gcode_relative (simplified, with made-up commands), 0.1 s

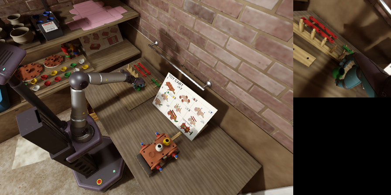R 600 116 859, 0 0 -100, 100 0 0, 44, tips 15 17 125, 24 76 125, 7 76 125, -10 40 66, -22 39 59. Base. Camera 169 -610 1865, 34 48 -81, 81 -58 -1

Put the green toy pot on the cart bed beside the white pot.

G91 G1 X0.0 Y0.0 Z0.0 A0.0 B0.0 C0.0 S34.6
M100 (thumb) 0.0 3.0 0.0
M100 (index) 0.0 -2.6 0.0
M100 (middle) 0.0 -2.5 0.0
